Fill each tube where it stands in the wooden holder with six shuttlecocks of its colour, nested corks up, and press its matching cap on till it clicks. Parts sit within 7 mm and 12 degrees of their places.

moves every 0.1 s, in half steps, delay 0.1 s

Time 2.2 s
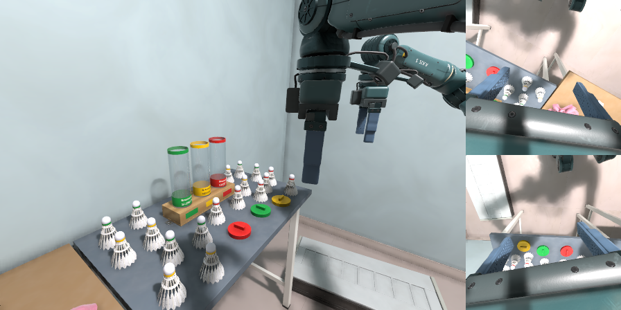C517 R589531392500600501463500407110e659501400 L531532330501600500464500407110e557491261

hold
R500496500 L500496500
R500490500e500490500 L500490500e500490500
R500480500e500478500 L500480500e500478500
R500470500e500468500 L500470500e500466500
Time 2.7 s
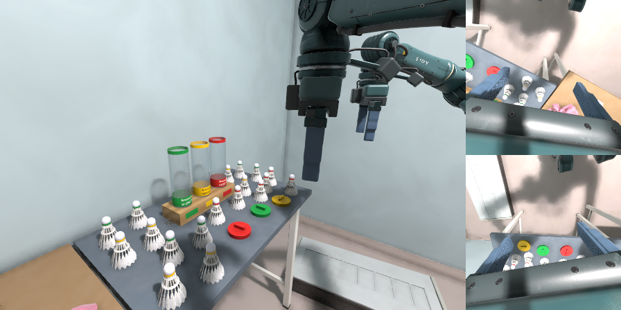C517 R588529392500600500463500407110e659500400 L531530330501600500464500407110e557490261

R500460500e500462500 L500460500e500462500
R500452500e498456499 L500452500e501460503
R500450500e499456497 L500450500e501460503
R500454500e499456497 L500454500e501460503
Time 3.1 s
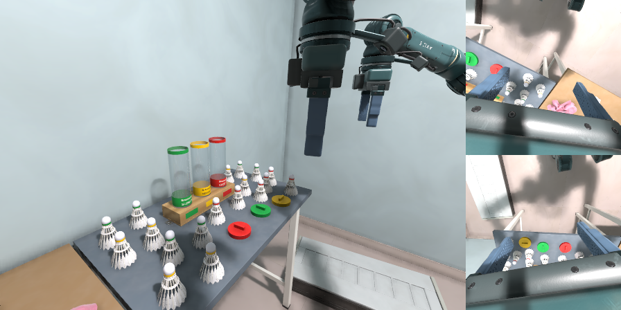C517 R589519392500600500463500407110e659492399 L531521330501600500464500407110e557482261

R500458500e500458500 L500458500e502460501
R500460500e500460500 L500460500e500460500
R500462500e500462500 L500462500e500460500
R500464500e502462501 L500464500e498460499
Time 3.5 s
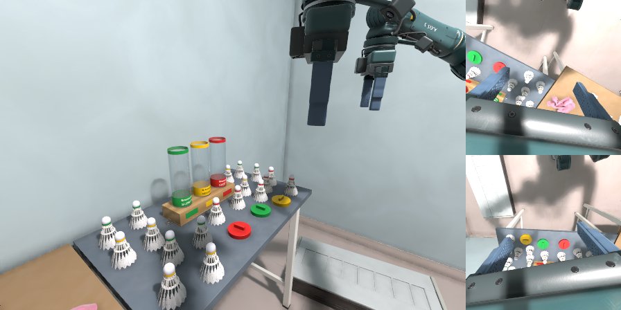C517 R589510392500600500463500407110e659482399 L531511330501600500464500407110e557473262

R500462500e500460500 L500462500e500460500
R500462500e500462500 L500462500e500460500
R500460500e500460500 L500460500e500460500
R500462500e500460500 L500460500e500460500
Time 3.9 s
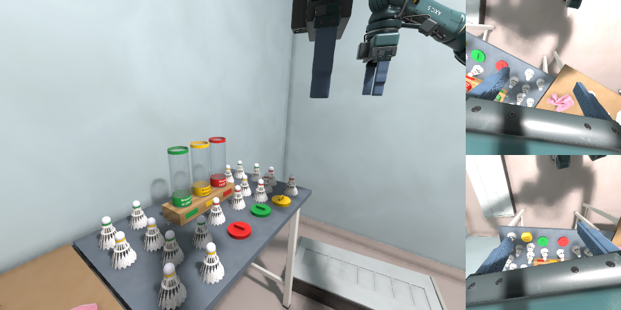C517 R589502392500600500463500407110e659474399 L531503330501600500464500407110e557465262

R500460500e500460500 L500460500e500460500
R500458500e500460500 L500460500e500460500
R500458500e500460500 L502460501e500460500
R500462500e500460500 L502460501e500460500
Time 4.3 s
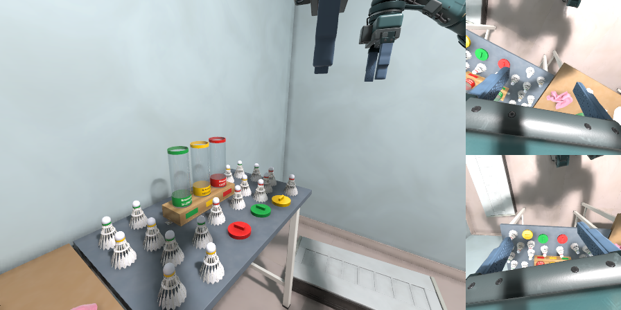C517 R589492392500600500463500407110e659465399 L531494330501600500464500407110e557456262

R500464500e499462502 L500462500e500460500
R500462500e500462500 L500464500e498460499
R500460500e500460500 L500462500e500460500
R500460500e500460500 L500460500e500460500
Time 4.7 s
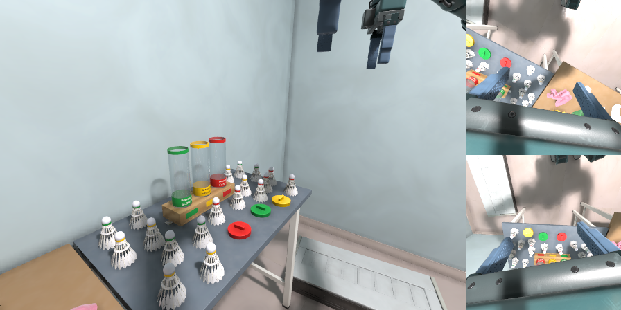C517 R589484392500600500463500407110e659456399 L531485330501600500464500407110e557447262

R500464500e500462500 L500462500e500460500
R500470500e501464503 L500468500e497462498
R500478500e502472504 L500478500e498468496
R500488500e501486503 L500490500e499482497
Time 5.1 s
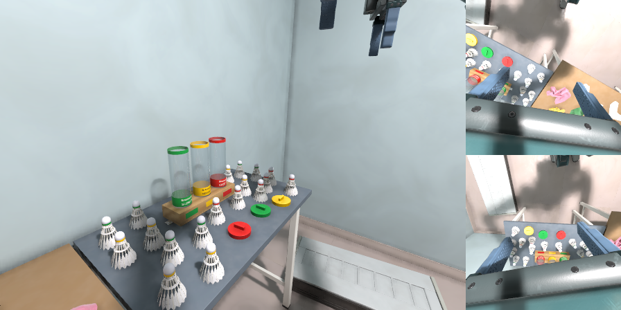C517 R589477392500600501463501407110e659448399 L531478330501600500464500407110e557438261

hold
hold
hold
B505498498
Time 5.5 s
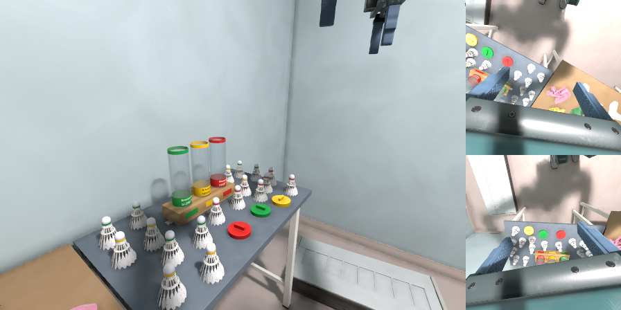C517 R589476392500600500463500407110e659446400 L531477330501600500464500407110e557436261

B512494495
B521490491
B529486488
B536482485
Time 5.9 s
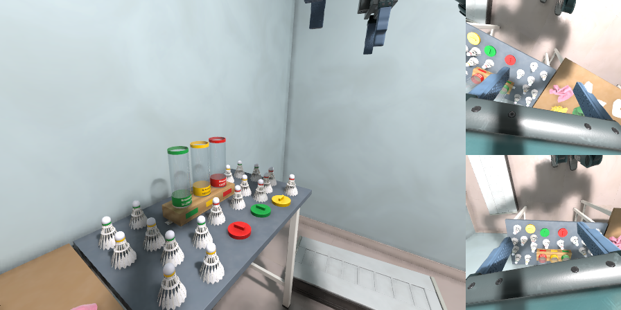C517 R586476398500600501462501408110e657446403 L528477337501600500462500407110e553436266

B542479482
B548476480
B553474478
B556472477
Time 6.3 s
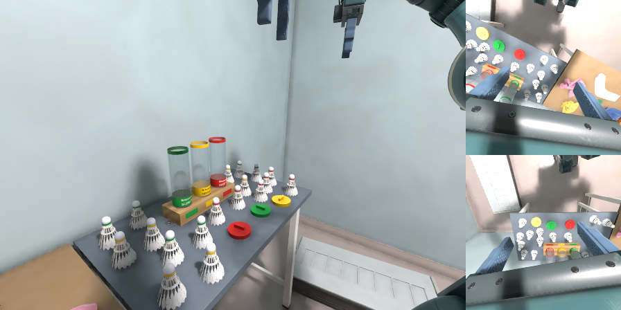C517 R578476417500600501456501410110e650446417 L516477359501600500457500410110e539436285

B559471475
B561469474
B561469474
L499500502 B561469474
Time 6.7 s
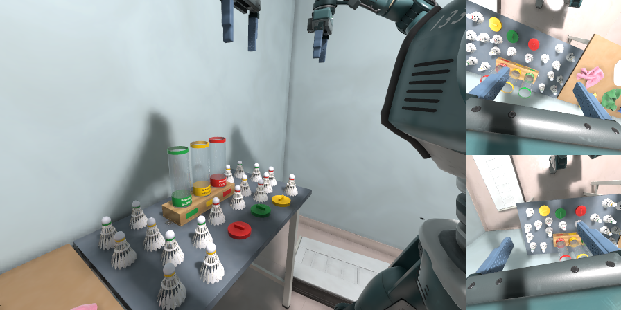C517 R569476443500600501450501414110e641446437 L503477391501600500450500413110e521436314

B559470475
B557472476
B553474478
B548476480
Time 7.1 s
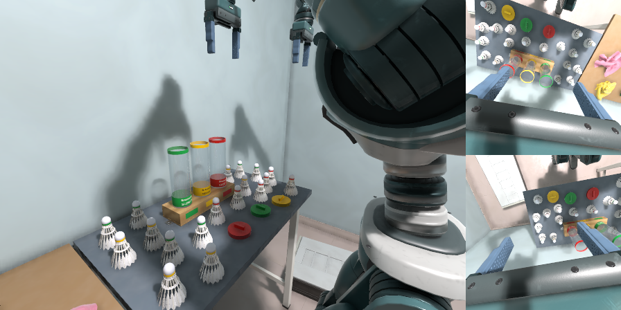C517 R563476469500600500443500418110e634446458 L493477422501600500444500417110e504436345

B542479482
B536482484
B530486487
B522489491
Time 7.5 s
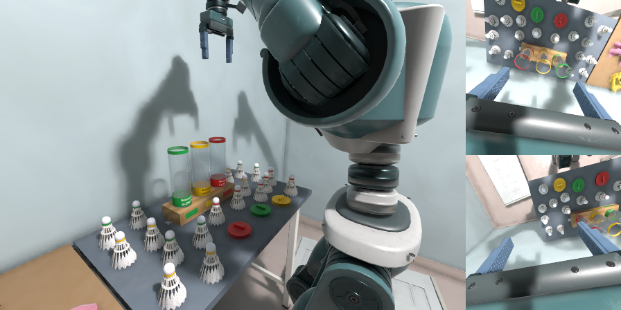C517 R559476488500600500439500421110e630446474 L487477444501600499439500420110e494436368

B514493495
hold
hold
hold
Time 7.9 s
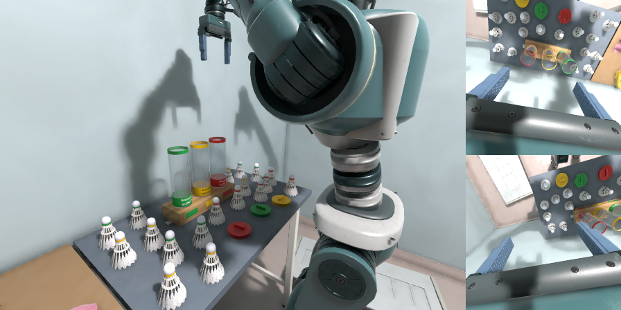C517 R558476493500600500438500422110e628446479 L486477451501600499438500421110e490436377

hold
hold
R506518501500500500460 L493502484500500500460
R515538498500500500460 L486506461500500500460
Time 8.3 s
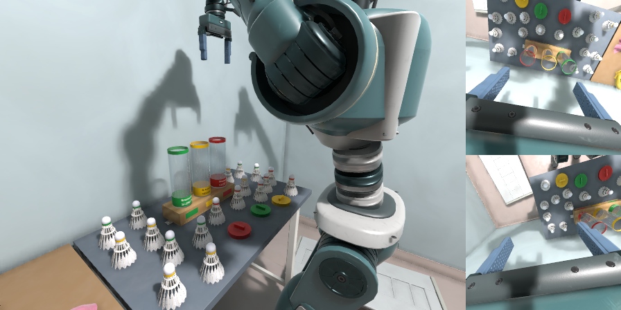C517 R559476493500600501438501422110e629446479 L486477450501600499438500421110e490436376

R521558496500500500460 L478526444500500500460
R527574498500500500460 L474550438500500500460
R529586499500498500460 L474570435500500500460e461492430
R532592498500498500461 L476580436500500500464e465498434
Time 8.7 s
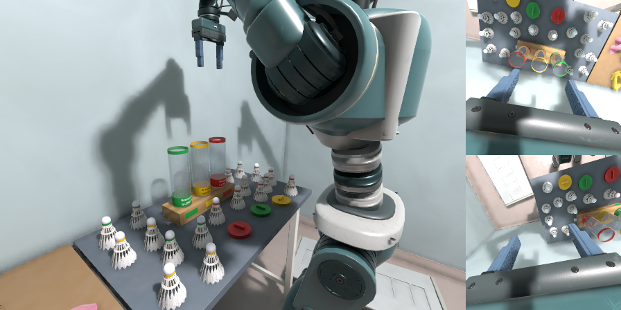C517 R564490492500600501438501422079e634456482 L481485438501600500438500421075e483433364

R532594498 L477586437e463508441
R527590498 L478584440e466514449
R520576498 L481572451e473514460
R514562499500498500500 L483558462e479512473
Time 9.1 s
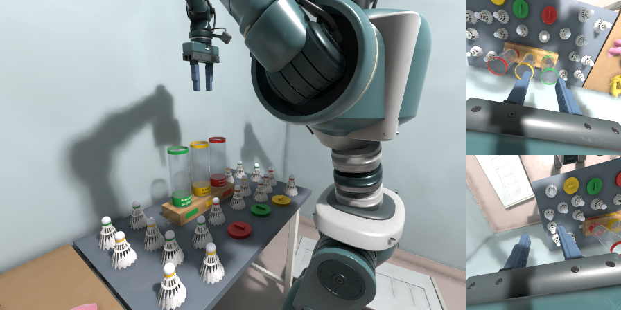C517 R570510492500600501438500421044e641479488 L476503424501600500439500421043e475435351

R513554501e499590502 L487552467e477516477
R516564500e510574487 L485562463500498500500e465530472
R519582500e520576475 L481578451e452548464
R516592500500500500500e526570464 L479588445e448558459
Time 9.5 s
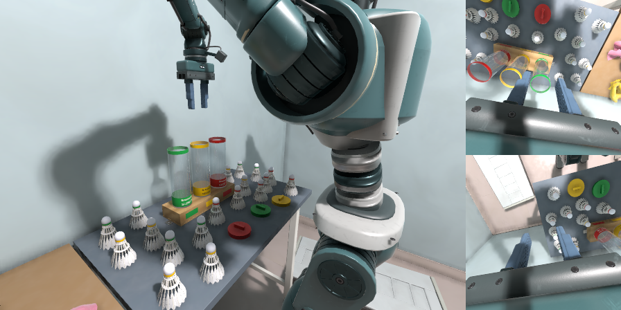C517 R574525492500600500439500421044e641500488 L472517416501600500439500421043e469439344

R513596501e528556461 L479592445499500502500e449564460
R510598503e524546463 L478594447e452570459
R502596504e519536469 L478594447e455582454
R494596506e512522479 L478592444e462582451
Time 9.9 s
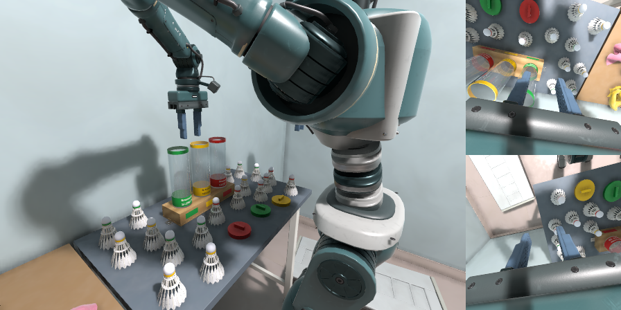C517 R577546493500600500439500421044e646514480 L468537404500600500439500421043e458453335

R485596510499498502500e504506493 L478592444e471582452
R475590511 L480590448e479578454
R466578510 L481582454e487570459
R461566514e468488534 L484574457e493562461
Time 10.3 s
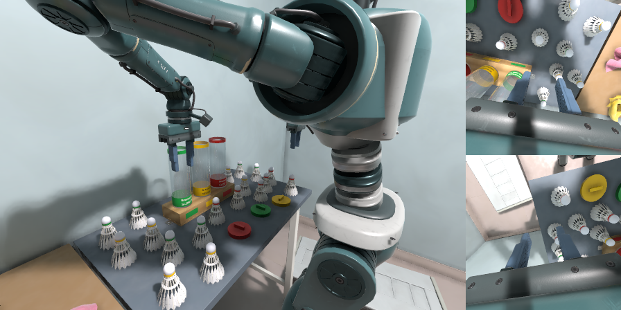C517 R573567495500600500439500420044e647515479 L463557392500600500439500421043e451471325

R457554516e460530520 L484568460e499556462
R452544518e454566507 L485564463e500544469
R447540517e448566506 L485564463e503542472
R436538520 L483568459e505546468
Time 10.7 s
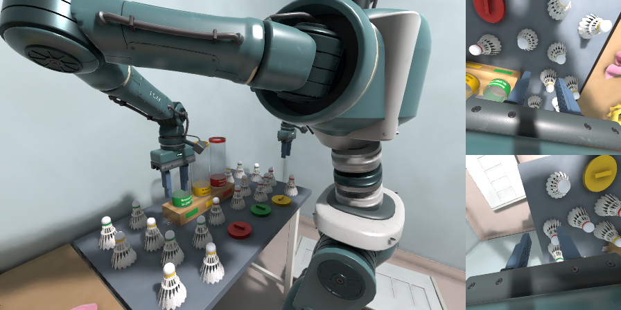C517 R564579499500600500439500421044e638520484 L460572384500600500439500421043e450483317

R431534521502498501500 L482572456e506540471
R438524518 L484562460e507536474
R456514515e467526501 L490544470e507532476
R476506509e476510502 L496522484e506520487
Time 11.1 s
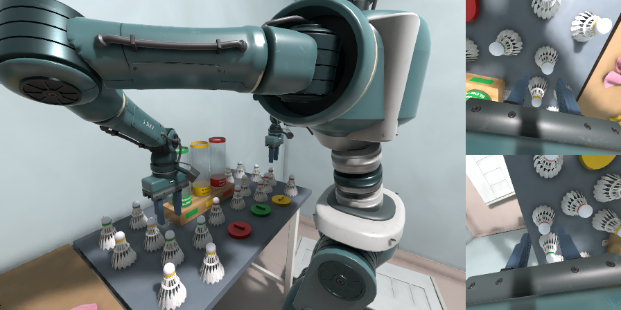C517 R550586503500600500440500420044e624534485 L457586375500600500439500421043e452492310

Le502506497
L500500500
hold
hold
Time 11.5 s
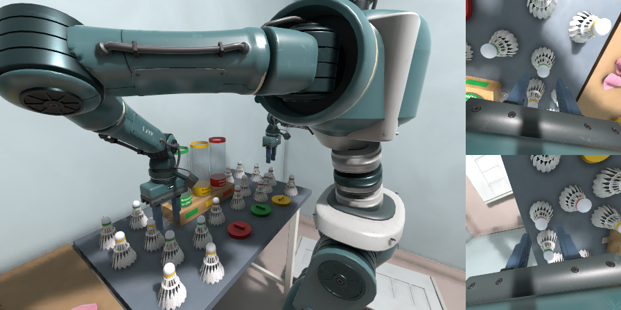C517 R548586504500600500440500420044e621535485 L456588374500600500439500421043e453495308

hold
L500520500
L499540502497498501500
L499548502
L500544500500500500478
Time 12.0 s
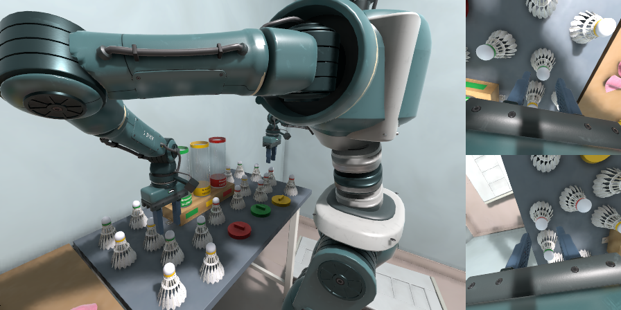C517 R548586504500600500440500420044e621535485 L456592374500600499440500420043e452496311

L500532500
L500518500
L500508500
hold
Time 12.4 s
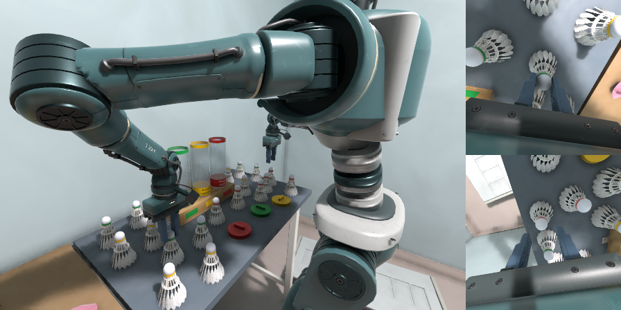C517 R548586504500600500440500420044e621535485 L456599374500600499440500420024e451500313

hold
L498500499500500500496
L496490502
L493474508
L492450514
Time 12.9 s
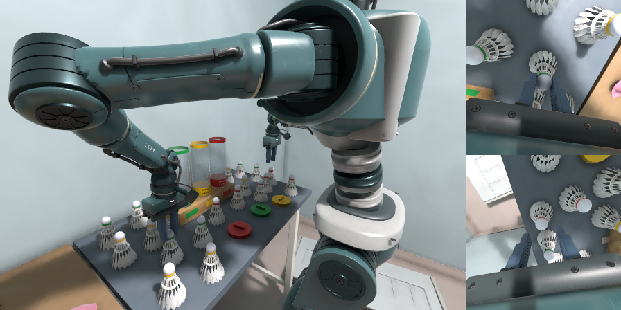C517 R548586504500600500440500420044e621535485 L456597374500600499440500420024e451499313

L491430518
L492414525
Re501500498 L492404533502498501500e499458502
L496400537502498504500
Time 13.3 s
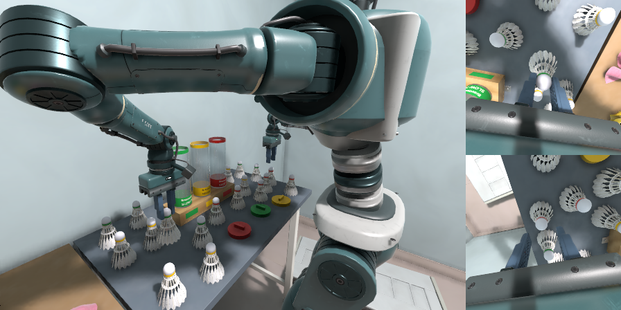C517 R548586504500600500440500420044e621535485 L454581379500600500440500420024e452494311

L499400541504500505500
L500404542505500508500
L501404545506500509500
L502406550508500510500
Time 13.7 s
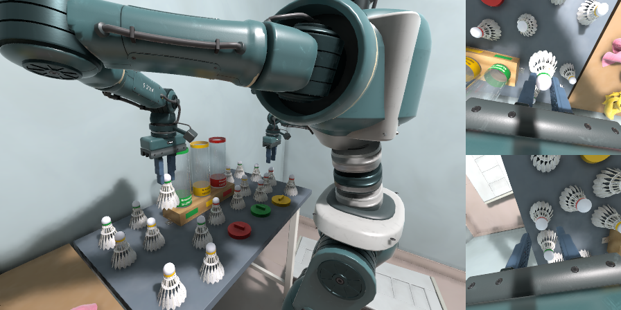C517 R548586504500600500440500420044e621535485 L453559388495600503440499420024e451485313

L501408557508500510500e498458531
L502412562507500511500e497454543
L503416565509500512500e500456547
L503422572509500512500e501458552
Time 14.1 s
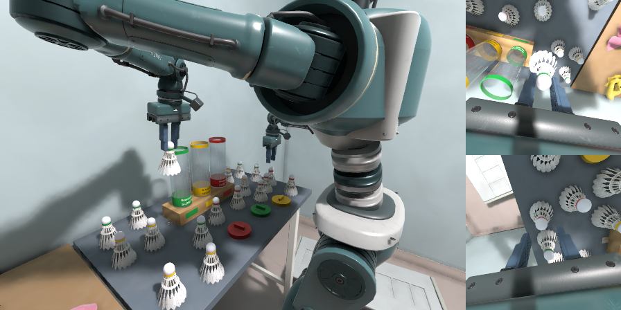C517 R548586504500600500440500420044e621535485 L454539401487599509440499420024e451477320

L504430579510500511500
L503446588508500510500
L503464588508500510500
L500484577
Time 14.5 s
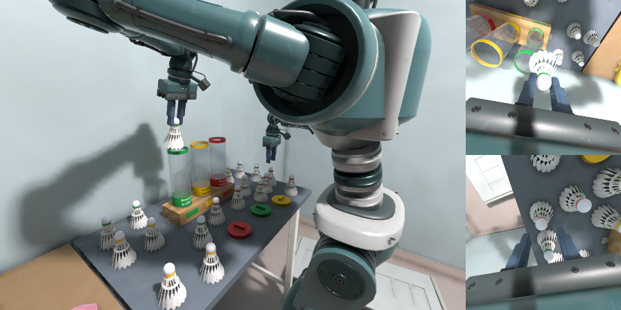C517 R548586504500600500440500420044e621535485 L454526418479597515440499420024e451469334

L499500560
L499514532502500501500
L501520510
L500514500
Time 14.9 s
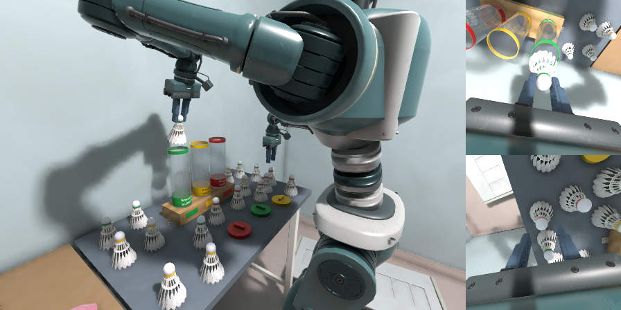C517 R548586504500600500440500420044e621535485 L455526429477596517440500420024e452468346

hold
hold
hold
R503526502 L499508497
R508550502 L499516495
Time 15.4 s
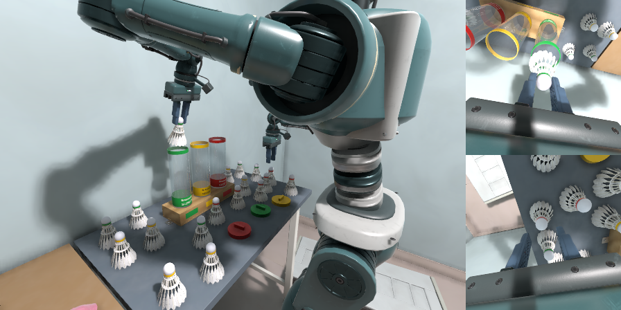C517 R548586504500600500440500420044e621535485 L455527429477596517440500420024e452469346

R506556501 L499522497
R502546501500500500477 L501524498
R500532500 L506518494
R500518500 L510510492
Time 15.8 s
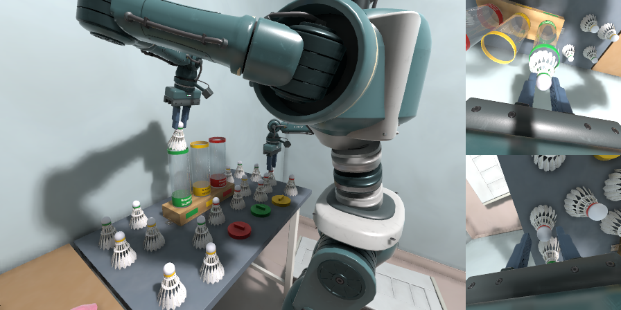C517 R550597504500600500440500420039e621537483 L455532428477596517440500420024e451471346

R500508500 L509512494
L501518498498502499500
L492530505492502490500e499512513
R500500500500500500496 L486542512486500480500e500518531
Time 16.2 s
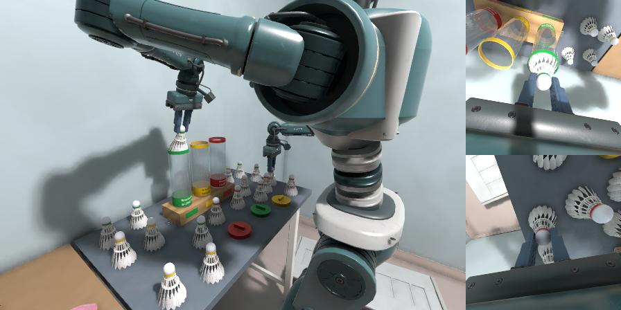C517 R550599504500600500440500420024e621538483 L456535427477596517440500420024e451472345

R500492500 L482554515481498474500
R498478499 L480568514479500473500
R495456497e499494506 L485582510485500479500
R490440494 L490590505493500489500
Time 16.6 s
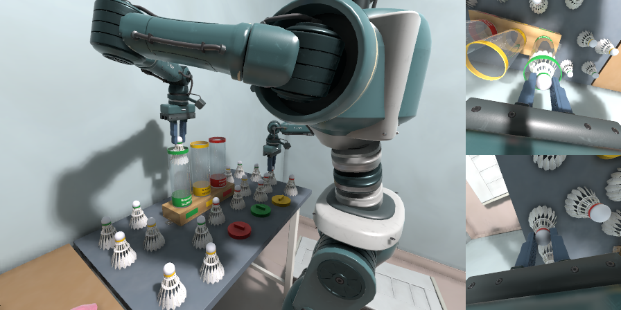C517 R550597504500600500440500420024e621537483 L452546430495600503440500420024e451479354

R483430490 L495588501498500496500
R476424486e478480522 L498578499
R471422482e473464533 L500554500
R467424480e469460535 L500526500500500500510
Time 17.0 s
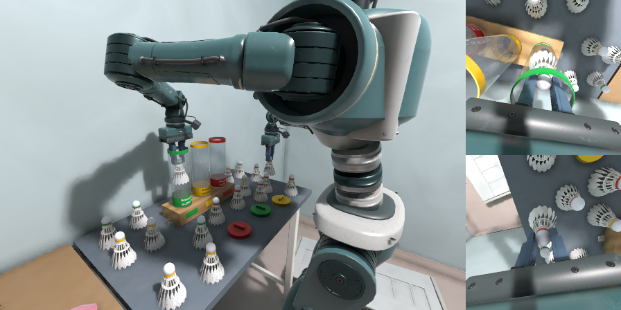C517 R546582502500600500439500420024e619534486 L451565430500600500440500420024e451489358

R463426480501500503500e466462533 L500502500500500500507
R460428478502500504500e463460531 L500486500
R456430476502500504500e460462527 L500454500
R454432475504500505500e457460525 L500422500
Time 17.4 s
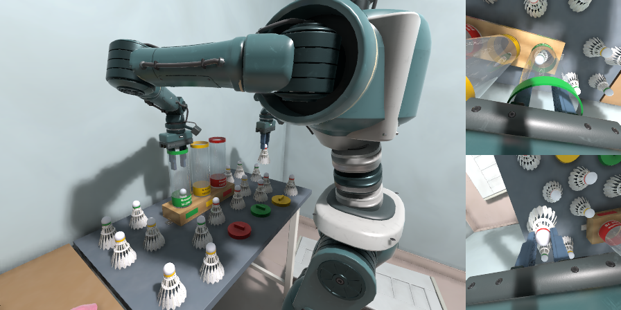C517 R537565498498600502439500421024e611525494 L451567430500600500440500420031e451490358

R453434474506500506500e455456524 L500404500
R448434473505500508500e450458521 L497406498500500500513
R447436472505500508500e447458517 L477436491
R445440471505500508500e449454516 L455472482
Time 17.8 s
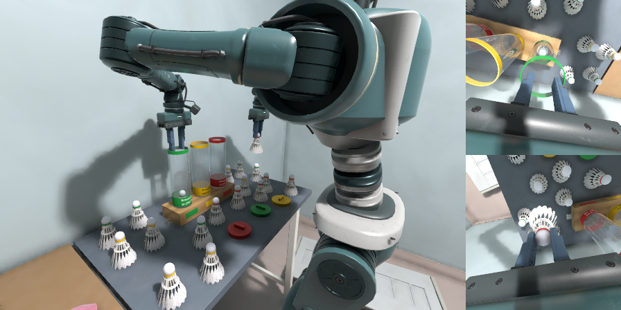C517 R526550492494600505439500421024e601516499 L451549430500600500440500420032e451481356

R443442470505500508500e446454512 L432498473
R440444471505500508500e442454507 L424514468
R439446470506498509500e438450502 L424536468
R437448469508498510500e437456497 L429556471
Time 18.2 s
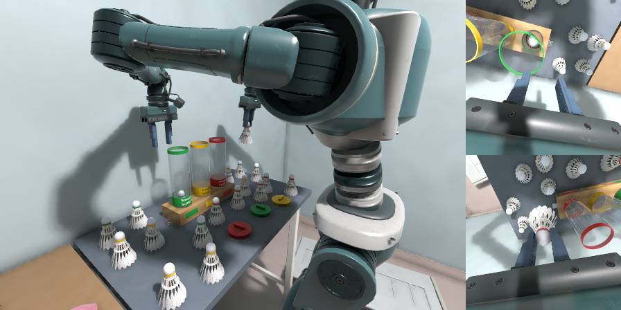C517 R514537486488599509439500421024e588506501 L438546425500600500440500420044e450481351

R436452466506500509500e439454493 L440576475499502502500
R435458465505500510500e437458488 L451586480
R433466464505500510500 L461592483
R435476465506500509500 L466592487
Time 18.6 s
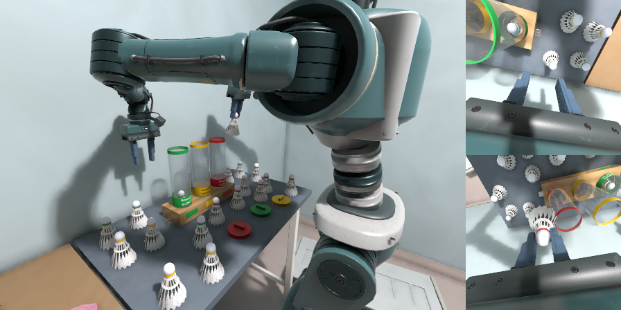C517 R500527478481597514439500420024e574496500 L424562420500600500439500421044e449490351

R443490470 L471590490
R457502479502500504500 L476582490
R477514488 L476562490
R493520496 L479542492
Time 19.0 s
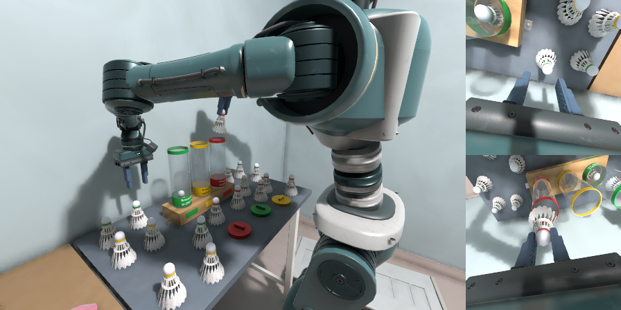C517 R487524472478596518439500421024e562494495 L417581417500600500439500421044e451501354

R501514498 L489522496
hold
R502500501
L500498500
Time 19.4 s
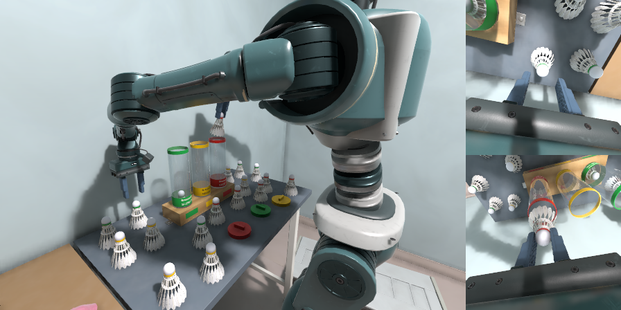C517 R486527471477596518439500420024e562495495 L415587416500600500439500421044e452505356

hold
hold
R496508502 L499524502
R493516503501500503500 L500546504499500497500
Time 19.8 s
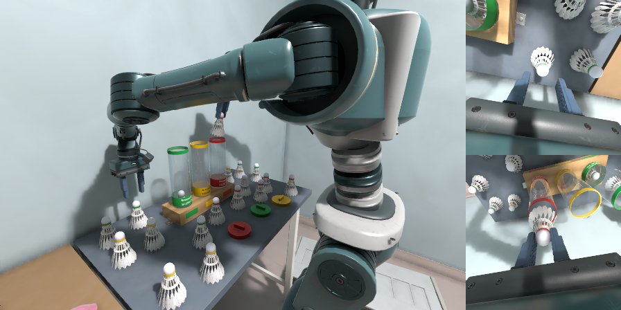C517 R486527471477596518439500420024e562495495 L414587416499600500439500420044e452505356

R495522501 L500554504
R500524500 L499546502500500500477
R508518495 L501532498
R512510491 L501518498
